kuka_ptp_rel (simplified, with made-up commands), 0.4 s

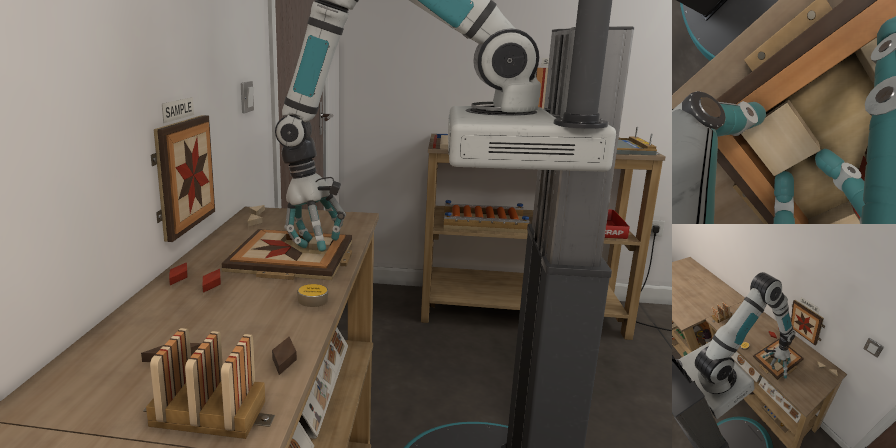R joints -3 46 116 3 31 1, 451 26 32, -22 2 -98, 98 -2 -22, 59, tips 0 -38 147, 102 -33 139, 21 31 147, -21 30 146, -94 -30 143. Torso joints 844. Base. Camera 185 1283 465, 17 -94 -30, -98 -18 0

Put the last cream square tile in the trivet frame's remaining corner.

PTP_REL {A1 -1.73, A2 -0.68, A3 0.74, A4 -2.64, A5 -0.25, A6 -1.22}
GRIP(61.6)
SET_ring({ring_x -0.9, ring_y 1.0, ring_z -0.2})
